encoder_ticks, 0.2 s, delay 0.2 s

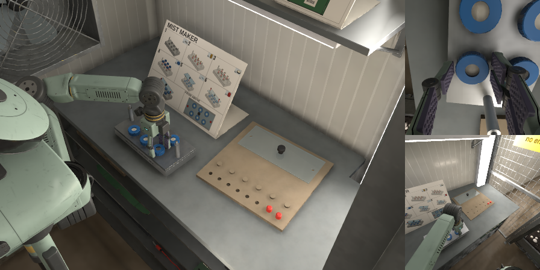R joints -77 112 73 125 62 91 -148, 582 55 65, 0 0 -100, 99 12 0, 50. Torso joints 576. Camera 33 -721 1074, 49 50 -71, 71 -70 0
1169,3322,2875,3467,2758,3083,363,50,576

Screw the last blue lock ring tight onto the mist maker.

1175,3304,2868,3467,2767,3099,461,38,576
